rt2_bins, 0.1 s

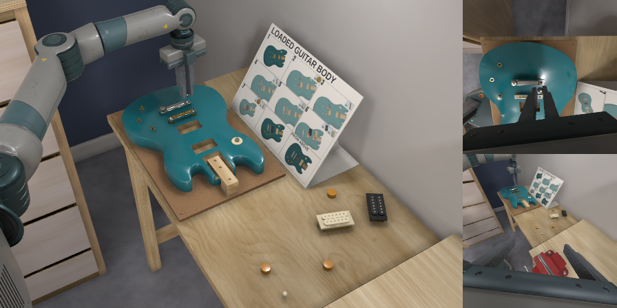R 551 -68 368, 14 73 -67, 98 -21 -3, 128. L 398 844 119, 0 -1 -100, 81 59 0, 15. Base. Camera 491 -440 1101, 2 72 -70, 100 -4 -1

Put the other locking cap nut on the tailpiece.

0 128 128 128 128 128 128 0 128 128 125 128 128 128 238 128 128 128
